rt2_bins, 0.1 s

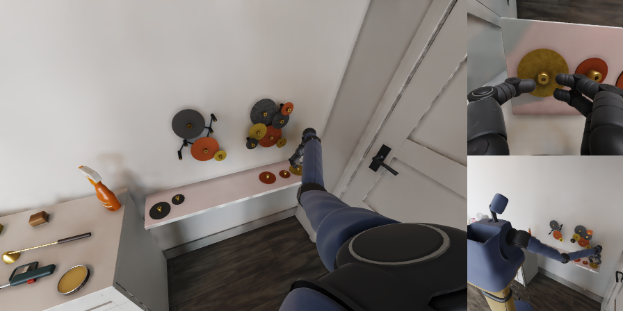R 730 -930 44, 1 4 -100, 18 98 5, 31, tips 0 -27 159, 15 26 160, -15 26 160. Base. Head -30 38. Camera 132 -54 885, 68 -39 -62, -50 -87 0

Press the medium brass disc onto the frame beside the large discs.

0 128 127 123 128 128 128 204 128 128 128 128 128 128 128 128 128 128 128 128 128 128
